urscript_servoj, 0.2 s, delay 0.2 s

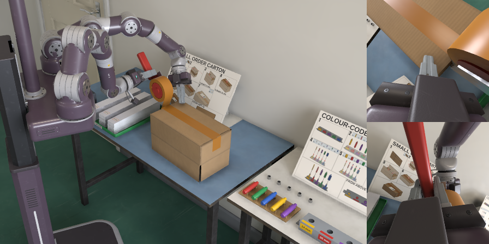R joints -55 33 68 66 37 -79 -50, 460 157 1060, 95 32 -1, 24 -70 67, 26. L joints -1 72 7 56 -135 -64 22, 558 38 964, -15 -63 -76, -77 56 -31, 0. Torso joints 827. Base. Camera -119 -1647 2014, 32 78 -54, 93 -37 0
servoj([-0.9657, 0.5819, 1.1854, 1.1463, 0.6489, -1.3821, -0.8740]) # right
rq_move(184) # right
servoj([-0.0213, 1.2501, 0.1209, 0.9706, -2.3634, -1.1236, 0.3898]) # left
rq_move(255) # left
set_torso([0.827])
set_base([0.000, 0.000, 0.0000])

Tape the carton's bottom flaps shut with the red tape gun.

servoj([-0.9272, 0.5032, 1.2127, 1.2002, 0.6120, -1.3827, -0.7988]) # right
rq_move(255) # right
servoj([-0.0246, 1.2607, 0.1237, 0.9681, -2.3685, -1.1150, 0.3952]) # left
rq_move(254) # left
